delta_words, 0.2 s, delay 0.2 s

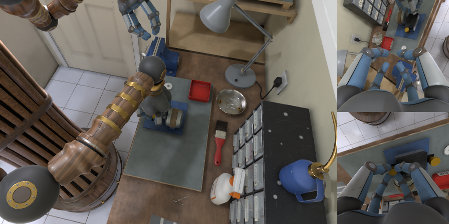R -30 741 399, 0 100 0, 95 0 31, 18, tips 0 -19 178, 19 1 178, 1 19 178, -19 2 178. L -52 570 696, 53 69 -50, -70 2 -71, 39, tips 0 30 179, 29 0 179, 0 -29 179, -29 0 179. Camera 876, 3 87 49, 100 -4 0

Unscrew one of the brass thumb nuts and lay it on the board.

R right 1 up 1 near 1 ccw 44 close 15t500519488i473498483m500473483r527496484 L right 0 tipaway 0 open 1i500500500m500500500r500500500
